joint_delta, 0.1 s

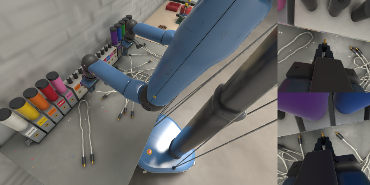R joints 2 10 80 1 -75 -5, 553 -230 906, 26 1 -96, 4 -100 0, 14. L joints -8 6 86 -3 -77 11, 531 167 915, 27 1 -96, 5 -100 0, 14. Torso joints 845. Base. Camera 99 460 1507, 25 -55 -80, -88 -47 5

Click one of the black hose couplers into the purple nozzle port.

R500499502500499499486 L500505479501516495486 B500500500
